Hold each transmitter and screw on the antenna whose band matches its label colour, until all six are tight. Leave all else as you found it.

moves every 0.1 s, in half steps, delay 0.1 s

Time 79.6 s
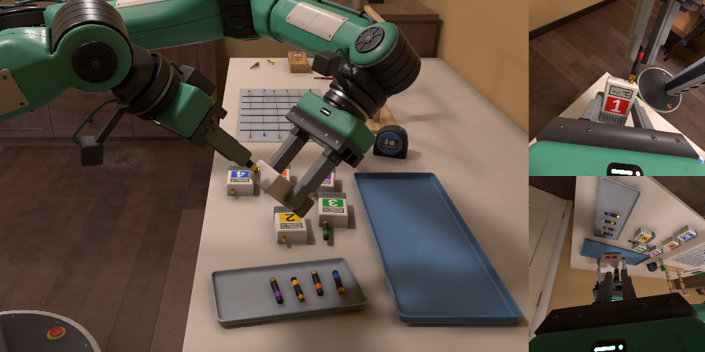C527 R493566399562571534438518577016e371553362 L504580402438570466447494585050e493539502

R496498502428418461500
R496496500428418459500
R496498500428418459500
R496498500428418459500
R496498502426418459500
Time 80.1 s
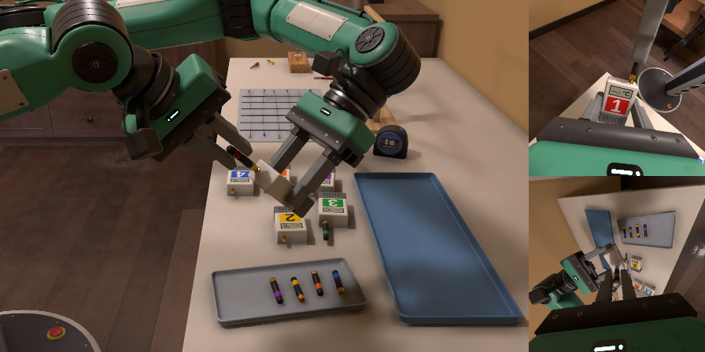C527 R493566399562571534430569485016e371553362 L504580402438570466447494585050e493539502

R496498502426418459500
R498496500428418461500
R498496500428418461500
R496498502428418459500
R496498500428418459500
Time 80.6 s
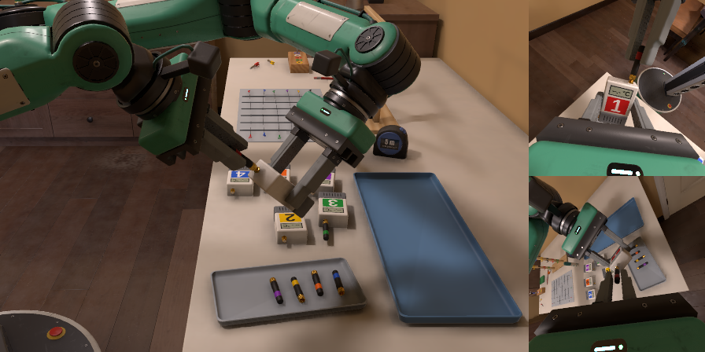C527 R493566399562571534501543410016e371552362 L504580402438570466447494585050e493539502

R496498500428418461500
R496498502428418461500
R496498502428418459500
R496498500428418459500
R496496500426418461500
